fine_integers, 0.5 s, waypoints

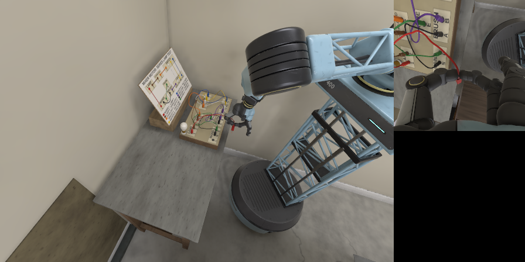R 392 -245 942, 15 -10 -98, -89 42 -18, 0, tips 0 -14 158, 30 95 176, 0 9 159, -30 95 176. Base. Camera 820 333 1732, -20 -58 -79, -96 26 6
39226,-24521,94243,-16260,25864,-2634,0,0,-1354,15756,3034,9520,17586,0,871,15942,-3034,9480,17592,0,0,0

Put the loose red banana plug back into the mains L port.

41356,-23579,99116,-18793,28966,-3686,0,0,-611,15339,3034,9415,17591,0,-346,15233,-3034,9480,17590,1,-4,1
